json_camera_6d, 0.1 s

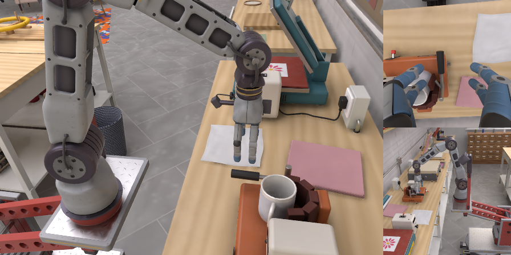R 144 44 793, 7 81 58, 24 -57 78, 90, tips 18 -53 147, 18 53 147, -18 53 147, -18 -53 147. Base. Camera 693, -6 -82 -58
{"arm": {"position": [0.144, 0.044, 0.793], "rotation": [-0.969, -0.081, 0.234, 0.237, -0.575, 0.783], "gripper": 0.090, "thumb": [0.018, -0.053, 0.147], "index": [0.018, 0.053, 0.147], "middle": [-0.018, 0.053, 0.147], "ring": [-0.018, -0.053, 0.147]}, "base": [0.000, 0.000, 0.000]}

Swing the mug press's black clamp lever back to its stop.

{"arm": {"position": [0.146, 0.068, 0.813], "rotation": [-0.969, -0.082, 0.233, 0.237, -0.574, 0.783], "gripper": 0.090, "thumb": [0.018, -0.053, 0.147], "index": [0.018, 0.053, 0.146], "middle": [-0.018, 0.053, 0.146], "ring": [-0.018, -0.053, 0.146]}, "base": [0.000, 0.000, 0.000]}
